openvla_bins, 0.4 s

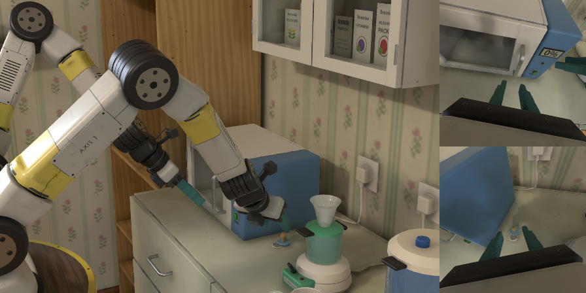R 140 194 1526, 38 47 80, 86 14 -49, 50. L -61 136 1627, 63 64 44, 35 28 -90, 33. Camera 717, -1 -95 -30

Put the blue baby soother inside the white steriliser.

131 133 134 128 128 128 116 134 129 130 128 128 128 77
